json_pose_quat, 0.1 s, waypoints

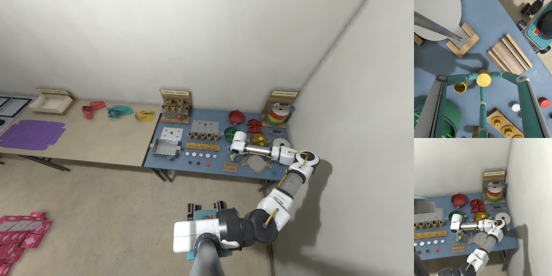R 503 -256 36, 0 0 -100, -12 99 0, 29, tips 0 -19 198, 19 12 199, -19 11 199. Base. Head -4 59. Camera 60 -14 1100, 51 -3 -86, -7 -100 0
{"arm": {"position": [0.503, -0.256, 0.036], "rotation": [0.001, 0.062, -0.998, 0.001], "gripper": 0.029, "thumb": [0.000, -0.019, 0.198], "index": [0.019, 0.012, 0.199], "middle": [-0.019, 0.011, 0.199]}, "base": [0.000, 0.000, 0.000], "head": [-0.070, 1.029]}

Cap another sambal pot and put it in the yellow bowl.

{"arm": {"position": [0.502, -0.256, 0.019], "rotation": [-0.002, 0.062, -0.998, -0.002], "gripper": 0.015, "thumb": [0.001, 0.005, 0.191], "index": [-0.017, -0.009, 0.182], "middle": [0.014, -0.007, 0.183]}}
